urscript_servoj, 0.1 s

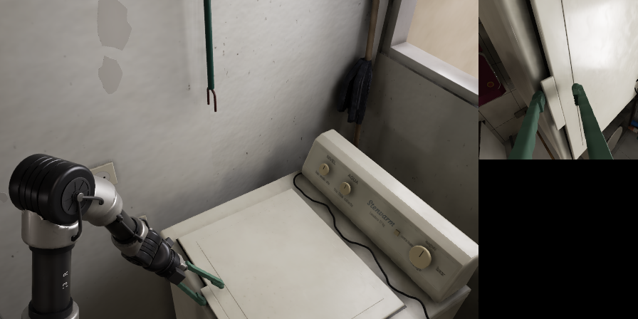R joints -49 19 -17 143 -92 25 37, 431 110 1071, 52 -25 -82, 84 0 54, 50. Torso joints 310. Camera 158 -487 2118, 39 64 -66, 86 -52 0
servoj([-0.8620, 0.3363, -0.2931, 2.4919, -1.6044, 0.4403, 0.6397])
rq_move(123)
set_torso([0.310])

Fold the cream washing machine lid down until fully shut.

servoj([-0.8623, 0.3331, -0.2932, 2.4932, -1.5987, 0.4421, 0.6333])
rq_move(125)
